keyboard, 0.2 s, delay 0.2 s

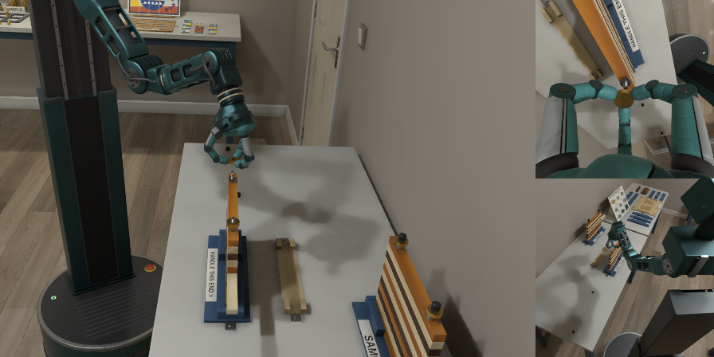R -47 597 1096, 0 100 0, -62 0 79, 22, tips 0 -21 136, 16 9 136, -16 9 136. Base. Camera 864, 3 50 87, 100 -6 0

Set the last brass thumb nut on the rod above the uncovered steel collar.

> a1 f2 w1 x15
